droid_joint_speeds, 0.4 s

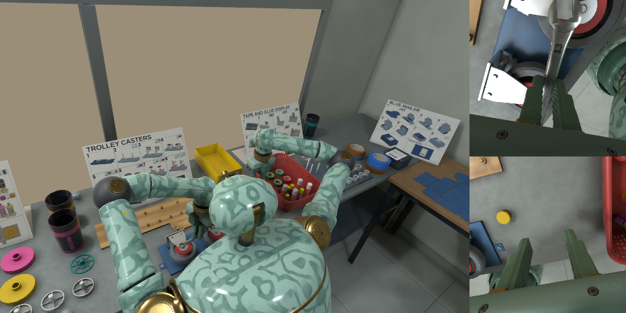R joints 148 64 -119 113 146 -112 82, 468 -325 176, 1 0 -100, -1 -100 0, 40. L joints 133 5 -107 110 141 -89 44, 390 -10 102, -3 10 -99, -97 -23 1, 13. Torso joints 189. Base. Camera -184 315 926, 64 -50 -58, -55 -83 10

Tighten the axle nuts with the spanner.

[0.00, 0.00, 0.00, 0.00, 0.00, 0.00, 0.00, 0.64, 0.03, -0.05, -0.03, 0.18, -0.08, 0.14, 0.23, 1.00, 0.000, 0.000, 0.000, 0.000]
